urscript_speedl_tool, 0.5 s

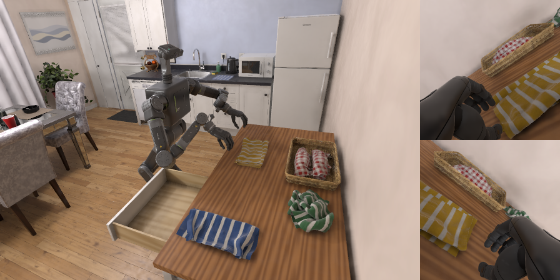R 58 687 1165, 19 98 -7, 90 -21 -38, 26, tips 15 26 124, 21 67 125, 4 67 125, -13 68 122, -27 70 109. L 175 692 1447, 28 94 -21, -87 34 36, 32, tips 15 -24 124, 21 -70 126, 4 -70 125, -12 -71 121, -27 -72 109. Base. Camera 1674, -3 48 88, 100 6 0

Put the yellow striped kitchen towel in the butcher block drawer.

speedl(in_tool([0.001, -0.006, -0.005, -0.01, 0.00, 0.00]), a=5) # right
rq_move(187) # right
set_thumb([0.000, 0.000, 0.000]) # right
set_index([0.000, 0.000, 0.000]) # right
set_middle([0.000, 0.000, 0.000]) # right
set_ring([0.000, 0.000, 0.000]) # right
set_little([0.000, 0.000, 0.000]) # right
speedl(in_tool([0.000, 0.006, -0.006, 0.01, 0.00, 0.00]), a=5) # left
rq_move(171) # left
set_thumb([0.000, 0.000, 0.000]) # left
set_index([0.000, 0.000, 0.000]) # left
set_middle([0.000, 0.000, 0.000]) # left
set_ring([0.000, 0.000, 0.000]) # left
set_little([0.000, 0.000, 0.000]) # left
set_base([0.031, 0.002, 0.000])
